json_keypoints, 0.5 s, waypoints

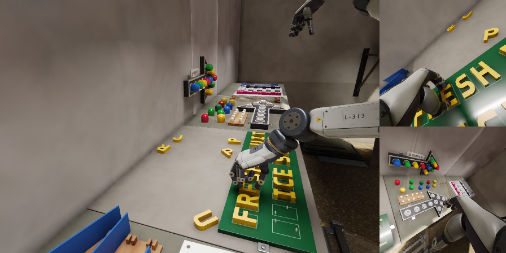R 516 58 461, 0 0 -100, 100 0 0, 96, tips 15 -12 123, 21 106 124, 4 106 125, -13 107 122, -28 104 102. L 122 498 41, 0 0 -100, -57 -82 0, 32, tips 15 -23 124, 23 -70 125, 6 -70 125, -10 -40 66, -22 -39 60. Base. Camera -345 784 413, 91 -22 -34, -25 -97 -3
{"right": {"points": [516.1, 58.4, 581.0, 458.1, 58.4, 461.0, 574.1, 58.5, 461.0], "thumb": [14.9, -12.0, 123.1], "index": [21.1, 105.6, 124.2], "middle": [3.9, 106.3, 125.3], "ring": [-12.6, 106.7, 121.6], "little": [-28.1, 104.4, 102.2]}, "left": {"points": [121.2, 497.8, 160.9, 106.8, 476.5, 40.9, 136.4, 519.2, 41.0], "thumb": [15.0, -23.2, 123.9], "index": [23.5, -70.2, 125.1], "middle": [6.3, -70.2, 125.1], "ring": [-9.9, -40.1, 66.0], "little": [-21.6, -39.0, 59.8]}, "base": [0.0, 0.0, 0.000]}

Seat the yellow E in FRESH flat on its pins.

{"right": {"points": [516.1, 58.5, 580.9, 458.1, 58.5, 460.9, 574.1, 58.6, 460.9]}, "left": {"points": [120.7, 496.7, 160.8, 106.2, 475.3, 40.8, 135.4, 517.7, 40.7], "thumb": [14.9, -24.5, 124.2], "index": [23.4, -70.4, 125.1], "middle": [6.3, -70.6, 125.1], "ring": [-9.6, -40.0, 65.9], "little": [-20.9, -39.0, 59.7]}}
